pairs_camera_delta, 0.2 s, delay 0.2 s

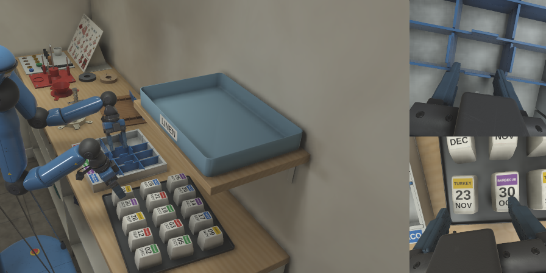R -340 196 1575, 28 69 67, 50 49 -71, 94. L -401 47 1892, 17 97 18, -86 23 -45, 55. Base. Camera 1141, 6 -84 -54

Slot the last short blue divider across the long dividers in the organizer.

R: position x=+0 y=+0 z=+0 | L: position x=+2 y=-26 z=-12 rotation rx=+0.1 ry=-0.4 rz=-0.3 | base forward=+0 left=+0 turn_left=+0.0
